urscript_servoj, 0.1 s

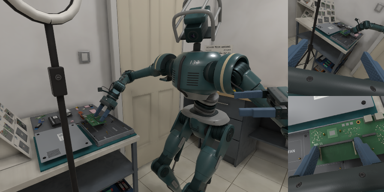R joints 52 65 -64 121 36 -65 -122, 507 -270 878, 67 2 -74, 4 -100 2, 72. L joints -21 44 61 117 132 -86 139, 307 372 1084, 51 -85 -15, -84 -53 11, 110. Torso joints 351. Base. Camera 790 569 1234, -56 -78 -27, -81 58 -2
servoj([0.9002, 1.1300, -1.1237, 2.1173, 0.6340, -1.1367, -2.1215]) # right
rq_move(88) # right
servoj([-0.3618, 0.7736, 1.0615, 2.0429, 2.2990, -1.5055, 2.4273]) # left
rq_move(0) # left
set_torso([0.351])
set_base([0.000, 0.000, 0.0000])

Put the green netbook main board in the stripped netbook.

servoj([0.9047, 1.0033, -1.1461, 2.0730, 0.5646, -1.1993, -2.0865]) # right
rq_move(111) # right
set_base([0.000, 0.000, -0.0004])
